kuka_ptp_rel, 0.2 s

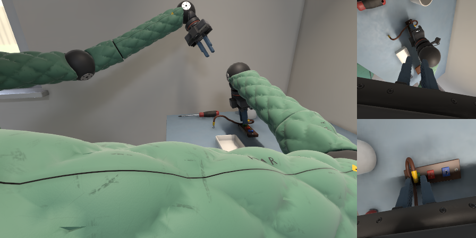R joints 65 41 -57 84 -126 96 -90, 946 -353 41, 23 -15 -96, -83 -55 -12, 17. L joints 86 3 -54 53 -85 93 -131, 960 -179 322, -13 -60 -79, 3 -80 60, 19. Torso joints 566. Camera 204 -468 341, 79 48 -38, 50 -86 -4

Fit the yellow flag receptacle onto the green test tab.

R: PTP_REL {A1 0.62, A2 0.03, A3 -0.25, A4 0.45, A5 -0.40, A6 0.63, A7 0.21}
